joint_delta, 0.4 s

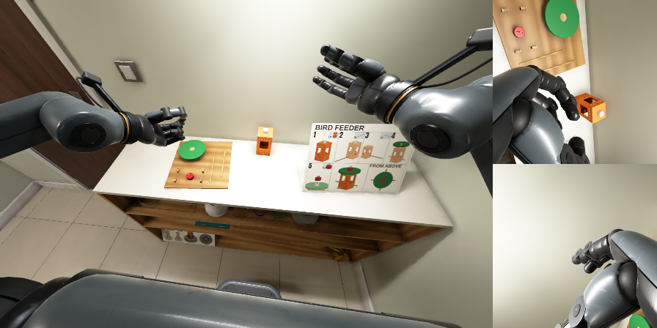R joints 18 60 7 133 -120 47 -37, 517 -104 551, 45 86 23, 81 -29 -51, 96, tips 17 -10 122, 29 103 125, 6 104 125, -18 103 121. L joints -45 95 43 129 -86 32 -31, 489 213 403, 66 -74 -8, -29 -35 89, 9, tips 17 -27 108, 25 -63 109, 6 -43 75, -13 -40 67. Torso joints 784. Head 7 52. Camera 125 9 692, 62 8 -78, 12 -99 0

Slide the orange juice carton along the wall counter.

R451427453425606338415499t500501500i500500500m500500500r500500500 L535490366484670388415499t500499500i500499500m500499500r500500500
